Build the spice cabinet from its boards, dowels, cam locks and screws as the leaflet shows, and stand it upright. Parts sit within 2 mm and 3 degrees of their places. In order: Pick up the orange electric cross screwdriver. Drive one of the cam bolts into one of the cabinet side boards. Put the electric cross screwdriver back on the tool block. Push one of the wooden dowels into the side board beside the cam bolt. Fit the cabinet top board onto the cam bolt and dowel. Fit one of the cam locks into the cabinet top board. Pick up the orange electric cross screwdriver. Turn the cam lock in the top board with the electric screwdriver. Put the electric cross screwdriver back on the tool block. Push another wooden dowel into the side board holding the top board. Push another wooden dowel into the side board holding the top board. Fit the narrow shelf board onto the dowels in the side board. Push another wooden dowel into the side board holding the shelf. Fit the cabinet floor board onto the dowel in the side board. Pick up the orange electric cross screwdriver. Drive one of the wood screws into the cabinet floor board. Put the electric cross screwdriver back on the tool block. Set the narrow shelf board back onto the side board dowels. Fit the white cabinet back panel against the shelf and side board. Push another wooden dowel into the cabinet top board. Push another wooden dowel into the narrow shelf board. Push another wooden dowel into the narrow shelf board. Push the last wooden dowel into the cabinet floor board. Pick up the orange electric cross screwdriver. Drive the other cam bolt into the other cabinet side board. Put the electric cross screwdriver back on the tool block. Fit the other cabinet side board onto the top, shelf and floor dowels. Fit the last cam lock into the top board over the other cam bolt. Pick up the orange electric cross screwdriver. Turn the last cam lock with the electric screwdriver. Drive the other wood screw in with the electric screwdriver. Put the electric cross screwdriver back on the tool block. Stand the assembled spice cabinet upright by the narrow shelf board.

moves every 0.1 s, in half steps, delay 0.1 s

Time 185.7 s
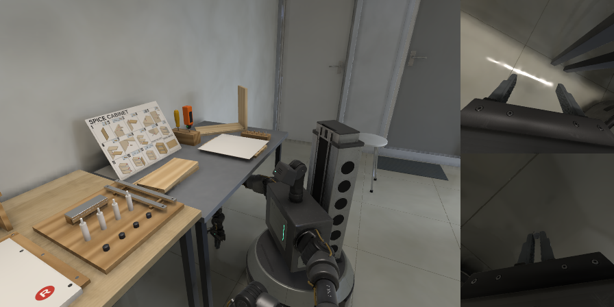C524 R473806552492600494434499575012e481703611 L485743379459591510523500597080e564678339

R497498388507442508500e441498378
R497498386507442508500
R499498388509444507500
R499498388509444509500
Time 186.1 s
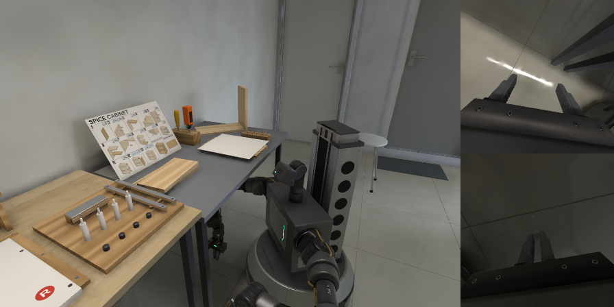C524 R473806532489599495412493546012e469704587 L485743379459591510523500597080e564678339

R499498388509442509500
R499498386509442507500
R499498388509444507500e499494376
R500498394509446507500e505490383
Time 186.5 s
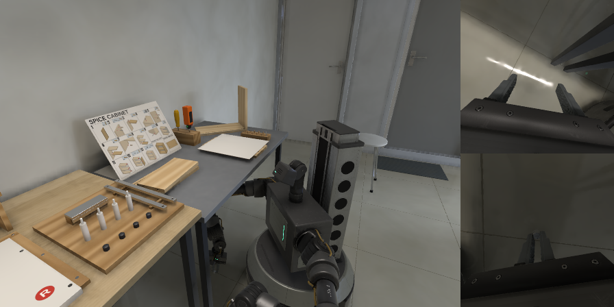C524 R473805505485599496401485501012e465705560 L485743379459591510523500597080e564678339

R499498434506466506500
R500498474
hold
hold
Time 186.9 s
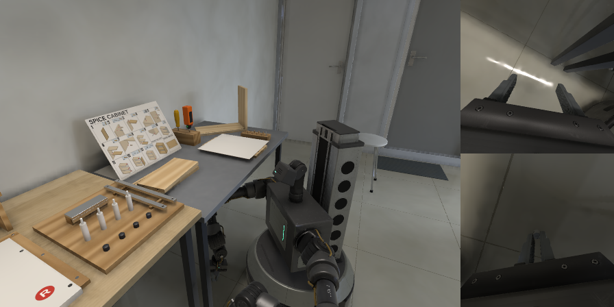C524 R473805494483598497404482480012e466703543 L485743379459591510523500597080e564678339

B498500499
B491500494
B482500487
B472501480
